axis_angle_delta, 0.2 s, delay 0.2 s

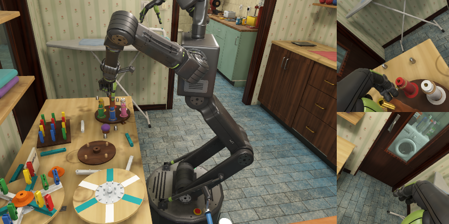R 287 -401 1207, 0 0 -100, 100 0 0, 96, tips 15 -12 123, 21 106 124, 4 106 125, -13 107 122, -28 104 102. L 434 40 892, 1 1 -100, -48 88 0, 40, tips 15 -19 124, 23 -75 125, 7 -74 125, -10 -40 66, -22 -40 60. Base. Camera 106 1141 1437, 2 -87 -49, -100 -6 5

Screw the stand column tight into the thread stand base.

right position: 0.0 0.1 0.0; rotation: 0.52 -0.85 -0.07 0.1
left position: -0.2 0.1 0.0; rotation: -0.01 0.02 1.00 19.8; gripper: 4.0; thumb: 0.0 0.0 0.0; index: 0.1 -0.1 0.0; middle: 0.0 -0.1 0.0; ring: 0.0 0.0 0.0; little: 0.0 0.0 0.0
base: 0.0 0.0 0.0
